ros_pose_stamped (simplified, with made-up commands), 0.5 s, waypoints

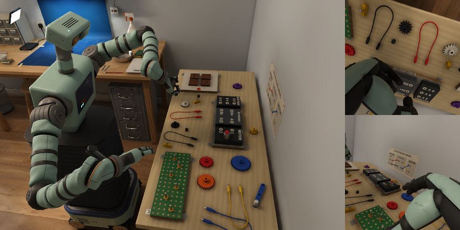R 472 -369 254, -2 62 -78, 88 39 28, 81, tips 13 -10 103, 18 89 104, 3 90 105. L 560 108 235, 58 76 -30, -18 47 86, 14, tips 14 -21 91, 14 -58 92, 5 -36 63. Base. Camera 701 -909 907, -14 75 -64, 99 13 -6
right_pose: {position: {x: 0.4723, y: -0.3693, z: 0.2535}, orientation: {x: -0.480, y: -0.813, z: -0.277, w: 0.178}}
right_gripper: {position: 0.0806}
right_thumb: {thumb_x: 0.0126, thumb_y: -0.0103, thumb_z: 0.1033}
right_index: {index_x: 0.0178, index_y: 0.0890, index_z: 0.1043}
right_middle: {middle_x: 0.0034, middle_y: 0.0896, middle_z: 0.1053}
left_pose: {position: {x: 0.5601, y: 0.1075, z: 0.2346}, orientation: {x: 0.085, y: 0.800, z: 0.505, w: 0.311}}
left_gripper: {position: 0.0137}
left_thumb: {thumb_x: 0.0140, thumb_y: -0.0208, thumb_z: 0.0906}
left_index: {index_x: 0.0141, index_y: -0.0578, index_z: 0.0916}
left_middle: {middle_x: 0.0051, middle_y: -0.0365, middle_z: 0.0625}
base: {forward: 0.0000, left: 0.0000, turn_left: 0.000}

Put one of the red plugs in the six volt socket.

right_pose: {position: {x: 0.4723, y: -0.3693, z: 0.2536}, orientation: {x: -0.480, y: -0.813, z: -0.277, w: 0.178}}
left_pose: {position: {x: 0.5769, y: 0.1165, z: 0.1858}, orientation: {x: 0.347, y: 0.681, z: 0.576, w: 0.291}}
left_gripper: {position: 0.0140}
left_thumb: {thumb_x: 0.0137, thumb_y: -0.0204, thumb_z: 0.0910}
left_index: {index_x: 0.0136, index_y: -0.0579, index_z: 0.0916}
left_middle: {middle_x: 0.0051, middle_y: -0.0365, middle_z: 0.0627}
